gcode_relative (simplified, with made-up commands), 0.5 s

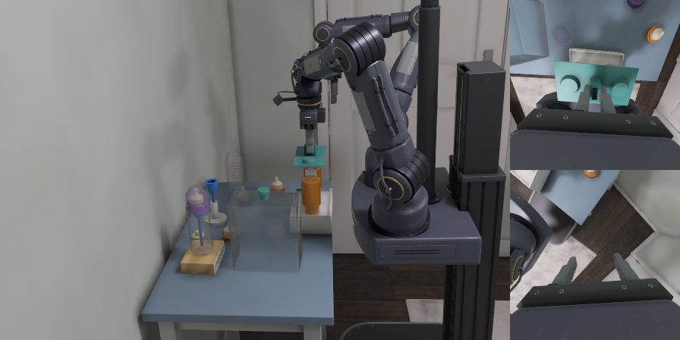R 278 -380 1080, 0 0 -100, 71 -71 0, 70. L 318 -16 1034, 1 0 -100, -2 -100 0, 17. Base. Camera 249 1444 1571, 15 -91 -38, -99 -13 -7

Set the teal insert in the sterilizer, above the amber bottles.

T2 G91 G1 X-1.0 Y-1.6 Z-7.9 A-0.5 B0.4 C0.0 S0.0
